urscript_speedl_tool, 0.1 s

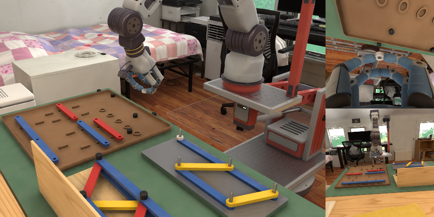R -44 395 1021, 24 91 33, -80 0 60, 15, tips 18 -15 131, 18 16 130, -18 7 130, -18 -6 130. Base. Camera 508, 0 42 91, 100 -1 0

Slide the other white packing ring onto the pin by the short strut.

speedl(in_tool([0.061, -0.233, -0.025, 0.00, 0.00, 0.00]), a=5)
rq_move(254)
set_thumb([0.000, 0.000, 0.000])
set_index([0.000, 0.000, 0.000])
set_middle([0.000, 0.000, 0.000])
set_ring([0.000, 0.000, 0.000])
set_base([0.000, 0.000, 0.00])
